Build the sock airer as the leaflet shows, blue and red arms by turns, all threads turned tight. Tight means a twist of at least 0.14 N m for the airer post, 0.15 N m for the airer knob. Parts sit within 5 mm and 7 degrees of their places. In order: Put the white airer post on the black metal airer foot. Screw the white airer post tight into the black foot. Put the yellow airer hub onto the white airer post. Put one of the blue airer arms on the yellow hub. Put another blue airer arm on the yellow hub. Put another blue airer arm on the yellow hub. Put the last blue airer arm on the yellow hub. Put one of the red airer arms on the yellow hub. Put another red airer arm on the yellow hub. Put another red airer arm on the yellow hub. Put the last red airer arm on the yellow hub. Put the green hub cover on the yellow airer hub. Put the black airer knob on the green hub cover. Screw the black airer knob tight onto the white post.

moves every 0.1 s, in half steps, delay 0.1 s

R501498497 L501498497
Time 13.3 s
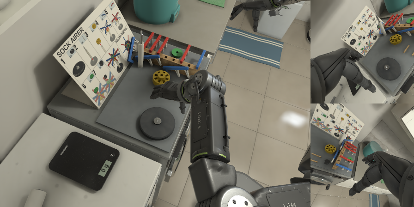C557 R592649441500600500424500565081t513490603i518589604m503590605r489590602l476588586e686609435 L522663360500600500576500435080t513510603i518411604m503410605r489410602l476412586e538618268

R501494497 L501494497
R502482499e498482501 L502482499e499482503
R502468499e498468501 L502468499e499468503
R502462499e498462501 L502462499e499462503
R503472497e498472501 L503472497e499472503
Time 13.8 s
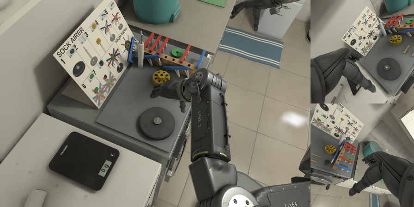C557 R592646441500600500424500565081t513490603i518589604m503590605r489590602l476588586e686605435 L522660360500600500576500435080t513510603i518411604m503410605r489410602l476412586e538614268

hold
hold
hold
hold
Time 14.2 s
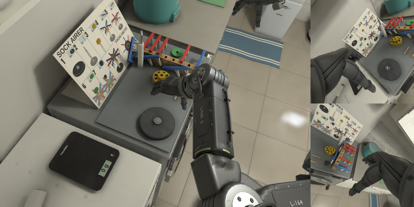C557 R592644441500600500424500565081t513490603i518589604m503590605r489590602l476588586e686603435 L522658360500600500576500435080t513510603i518411604m503410605r489410602l476412586e538612268

B505500504
B515501511
L498500501 B528503521
B538504529
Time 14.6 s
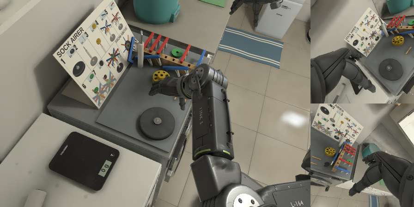C557 R585643442500600500422500563081t513490603i518589604m503590605r489590602l476588586e677603439 L517657358500600500578500437080t513510603i518411604m503410605r489410602l476412586e535612268

B543504533
B543504533
B538504528
B527503520
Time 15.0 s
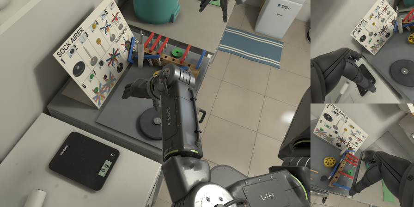C557 R556644446501600499417501555081t513490603i518589604m503590605r489590602l476588586e651603450 L496658356501600499583499445080t513510603i518411604m503410605r489410602l476412586e525612266

B513501510
hold
B501500501
B502500502
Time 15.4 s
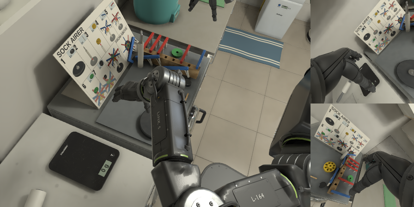C557 R553643444500600500416500554081t513490603i518589604m503590605r489590602l476588586e647603452 L495657354500600500584500446080t513510603i518411604m503410605r489410602l476412586e524612265

B503500503
B504501503
B506501504
B507501505
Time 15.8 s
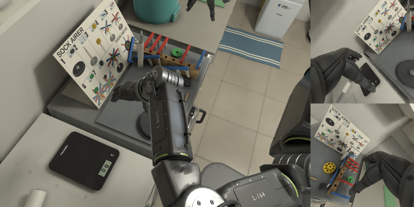C557 R549644445501600499415501553081t513490603i518589604m503590605r489590602l476588586e643603453 L492658354500600500585499447080t513510603i518411604m503410605r489410602l476412586e522612266

B507500506
B508500506
B509500506
B510501507
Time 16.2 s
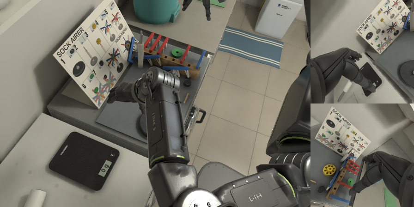C557 R545643445500600500414500551081t513490603i518589604m503590605r489590602l476588586e638603454 L489657353500600500586500449080t513510603i518411604m503410605r489410602l476412586e521612265

B510501508
B510501508
B510501508
B511501508
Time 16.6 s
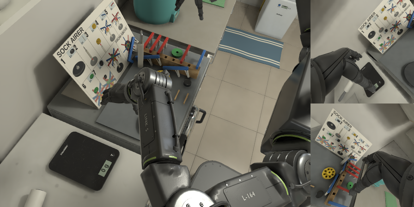C557 R538644445500600500413501549081t513490603i518589604m503590605r489590602l476588586e632603456 L485658352500600500587500451080t513510603i518411604m503410605r489410602l476412586e519612265

B511501508
B511501508
B511501509
B511501509
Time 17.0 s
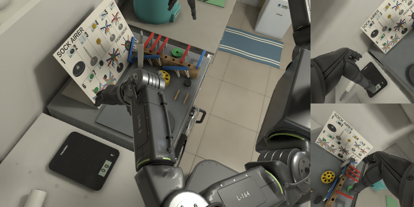C557 R531644445500600500412501547081t513490603i518589604m503590605r489590602l476588586e624603458 L480658350500600500588500453080t513510603i518411604m503410605r489410602l476412586e516612264

B511501508
B511501507
B510501507
B509500507
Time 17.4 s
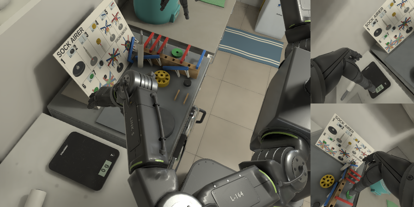C557 R525644444500600500411501545081t513490603i518589604m503590605r489590602l476588586e617603460 L476658349500600500589500455080t513510603i518411604m503410605r489410602l476412586e513612263

B508500507
B508500506
B507501505
B506501504
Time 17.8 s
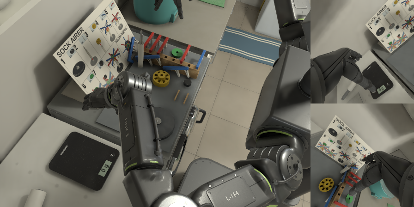C557 R520643444500600500410500544081t513490603i518589604m503590605r489590602l476588586e612603461 L472657347500600500590500456080t513510603i518411604m503410605r489410602l476412586e512612263

B505501504
B504500503
B503500502
B501500502
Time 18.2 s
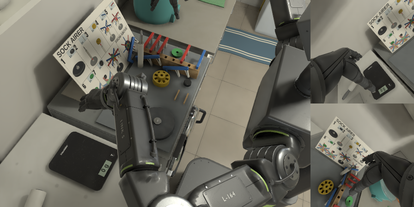C557 R517644444500600500410501543081t513490603i518589604m503590605r489590602l476588586e610603462 L471658347500600500590500457080t513510603i518411604m503410605r489410602l476412586e511612262

hold
B501500501
hold
B502500501
